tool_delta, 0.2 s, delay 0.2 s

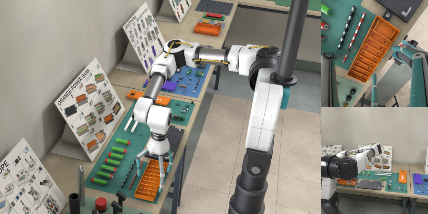R 53 1199 1318, 0 100 0, 96 0 -27, 124, tips 0 -69 200, 59 34 199, -60 34 200. Base. Camera 1227, 3 55 84, 100 -6 0

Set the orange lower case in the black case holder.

R500500509500500500484t500509500i492495500m508496500 B500500500
